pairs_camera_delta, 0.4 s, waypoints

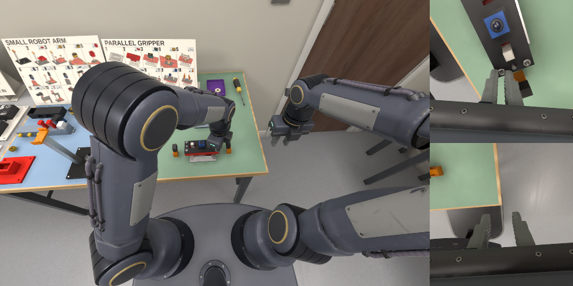R 222 -3 588, 0 52 85, 100 -6 4, 32. L 15 18 684, 0 52 85, 40 -78 48, 9. Base. Head -4 58. Camera 670, 0 -53 -85

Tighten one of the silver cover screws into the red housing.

R: rotation rx=+0.0 ry=+0.1 rz=-0.1 | L: position x=-4 y=+2 z=-2 rotation rx=-0.1 ry=+22.3 rz=+36.0 grip=-3 | base forward=+0 left=+0 turn_left=+0.0
